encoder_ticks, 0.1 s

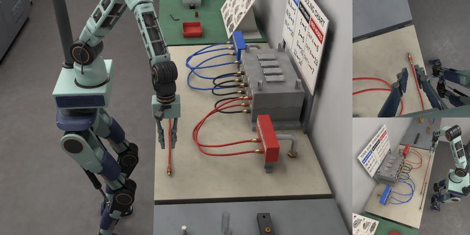R joints 18 33 -39 105 23 47 23, 348 -377 125, -1 -8 -100, -100 1 1, 23. Torso joints 387. Base. Camera 384 -1483 1095, 0 79 -61, 100 -2 -3
2252,2425,1607,3242,2313,2583,2313,23,387,0,0,2048

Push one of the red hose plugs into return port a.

2270,2462,1638,3262,2343,2528,2295,23,387,0,0,2048
